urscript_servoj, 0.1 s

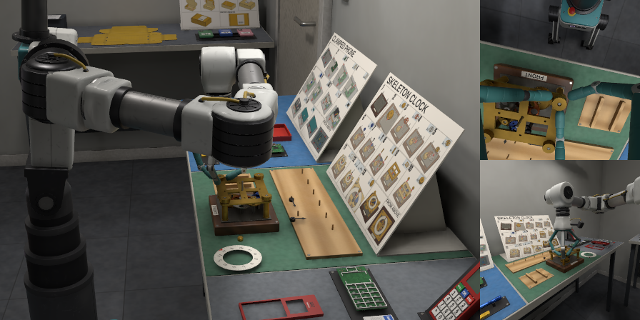R joints 91 40 -84 122 -93 94 -166, 390 -72 48, 0 0 -100, 37 93 0, 28, tips 0 -20 168, 18 10 168, -18 10 168. Torso joints 261. Camera 180 -1413 683, 17 91 -38, 98 -19 -1
servoj([1.5874, 0.6952, -1.4722, 2.1321, -1.6248, 1.6466, -2.9045])
rq_move(215)
set_thumb([0.000, -0.020, 0.168])
set_index([0.018, 0.010, 0.168])
set_middle([-0.018, 0.010, 0.168])
set_torso([0.261])

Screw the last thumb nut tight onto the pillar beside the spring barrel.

servoj([1.5860, 0.6973, -1.4709, 2.1330, -1.6241, 1.6466, -2.8708])
rq_move(224)
set_thumb([0.000, -0.016, 0.168])
set_index([0.014, 0.008, 0.168])
set_middle([-0.014, 0.008, 0.168])
